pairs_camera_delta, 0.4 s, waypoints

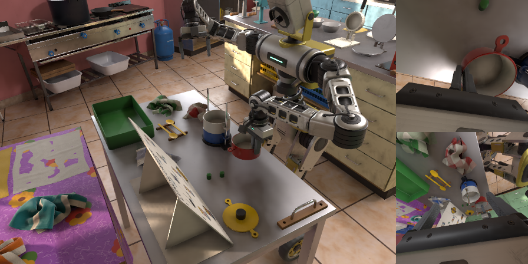R -10 -346 1326, 12 98 16, 98 -15 16, 110. L 216 68 1108, 3 83 56, -49 -47 73, 5. Base. Camera 757, -4 -83 -56

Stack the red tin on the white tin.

R: position x=+0 y=+0 z=+0 | L: position x=-1 y=-87 z=-42 rotation rx=-0.8 ry=-20.4 rz=-13.7 grip=-5
